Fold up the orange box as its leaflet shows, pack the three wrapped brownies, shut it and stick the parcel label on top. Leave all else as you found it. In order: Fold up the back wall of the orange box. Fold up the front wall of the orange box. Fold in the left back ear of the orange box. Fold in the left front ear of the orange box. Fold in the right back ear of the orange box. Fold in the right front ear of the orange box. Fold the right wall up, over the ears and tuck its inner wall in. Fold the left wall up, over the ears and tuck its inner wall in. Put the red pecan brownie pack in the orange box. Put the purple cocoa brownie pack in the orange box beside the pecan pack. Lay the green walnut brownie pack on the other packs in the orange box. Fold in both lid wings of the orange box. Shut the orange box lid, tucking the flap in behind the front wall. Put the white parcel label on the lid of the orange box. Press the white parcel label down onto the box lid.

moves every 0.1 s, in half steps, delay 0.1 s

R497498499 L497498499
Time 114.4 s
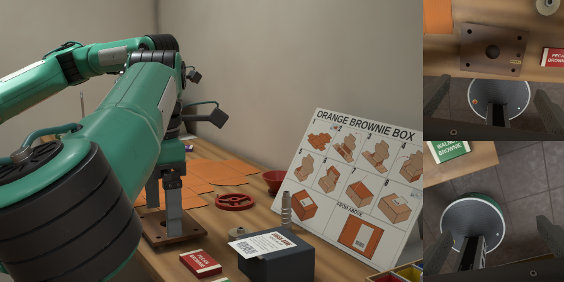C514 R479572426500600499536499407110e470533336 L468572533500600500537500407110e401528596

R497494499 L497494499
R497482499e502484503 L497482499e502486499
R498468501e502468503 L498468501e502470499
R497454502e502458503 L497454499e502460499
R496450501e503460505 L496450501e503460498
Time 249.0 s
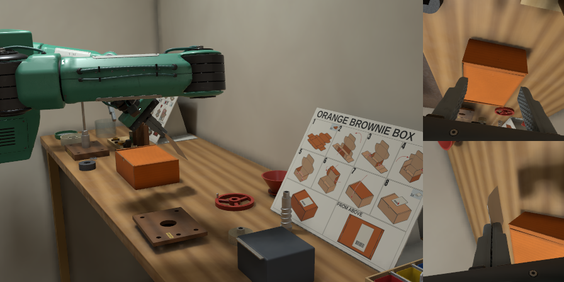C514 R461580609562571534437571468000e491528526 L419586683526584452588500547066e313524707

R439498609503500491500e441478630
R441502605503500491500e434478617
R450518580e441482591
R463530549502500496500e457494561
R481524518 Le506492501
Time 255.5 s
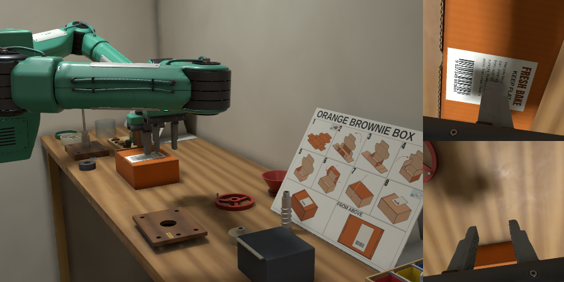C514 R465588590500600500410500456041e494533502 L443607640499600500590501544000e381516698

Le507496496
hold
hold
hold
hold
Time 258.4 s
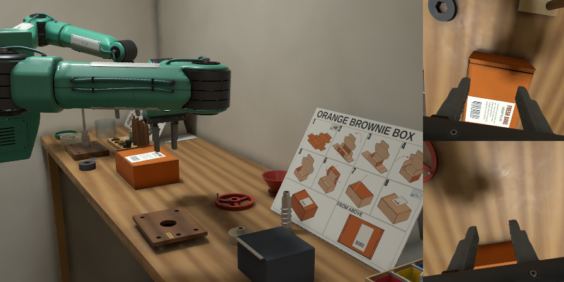C514 R464588590500600500410500456041e494533502 L424581667500600500590500544060e343507708

done
